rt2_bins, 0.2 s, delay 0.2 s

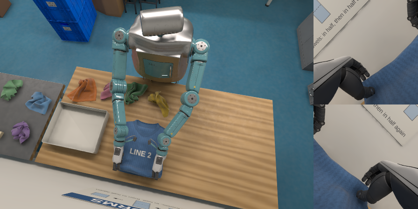R 798 -116 885, 48 0 -88, 88 0 48, 27, tips 16 25 124, 21 68 125, 4 67 125. L 800 111 886, 48 0 -88, -88 1 -48, 30, tips 14 -24 124, 21 -69 125, 4 -68 125. Base. Camera 786 126 1982, -36 -8 -93, -19 98 -1

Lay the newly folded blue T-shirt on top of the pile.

0 128 128 128 128 128 128 136 128 125 128 128 131 128 128 131 128 128 128 128 128 128 128 137 128 130 128 128 126 128 128 126 128 128 128 128
